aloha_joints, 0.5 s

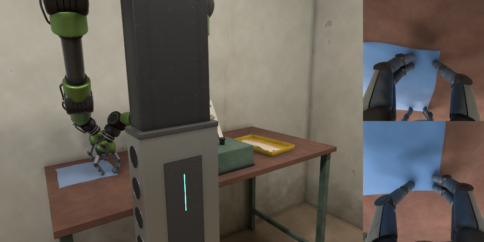R joints -39 2 81 34 -60 119, 387 90 19, 0 -1 -100, -2 -100 1, 34, tips 0 -26 146, 12 25 146, -12 25 146. L joints -8 24 52 41 -74 85, 585 84 19, 1 1 -100, -2 -100 -1, 34, tips 0 26 146, 12 -25 147, -12 -25 147. Torso joints 804. Base. Camera -797 339 474, 86 -47 -20, -49 -87 -4
[-0.138, 0.411, 0.903, 0.712, -1.289, 1.482, 0.27, 0.000, 0.026, 0.146, 0.012, -0.025, 0.147, -0.012, -0.025, 0.147, -0.674, 0.042, 1.409, 0.594, -1.053, 2.069, 0.27, 0.000, -0.026, 0.146, 0.012, 0.025, 0.146, -0.012, 0.025, 0.146, 0.804, 0.000, 0.000, 0.000]

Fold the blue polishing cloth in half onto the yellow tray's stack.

[-0.137, 0.412, 0.892, 0.714, -1.283, 1.475, 0.27, 0.000, 0.026, 0.145, 0.012, -0.025, 0.147, -0.012, -0.025, 0.147, -0.672, 0.046, 1.387, 0.600, -1.040, 2.057, 0.27, 0.000, -0.026, 0.146, 0.012, 0.025, 0.146, -0.012, 0.025, 0.146, 0.804, 0.000, 0.000, 0.000]
